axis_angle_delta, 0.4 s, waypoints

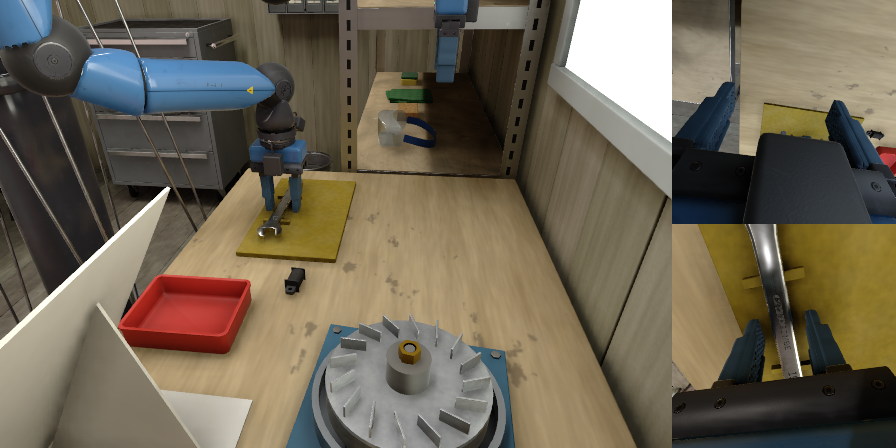R 330 45 25, 0 0 -100, 100 0 0, 42. L 616 165 254, 0 0 -100, 0 -100 0, 94. Base. Camera 562 -695 424, -15 85 -50, 99 16 -2

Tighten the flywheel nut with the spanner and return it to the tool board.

right position: 0.0 0.0 0.0; gripper: 0.3
left position: 0.0 0.0 0.0
base: 0.0 0.0 0.0
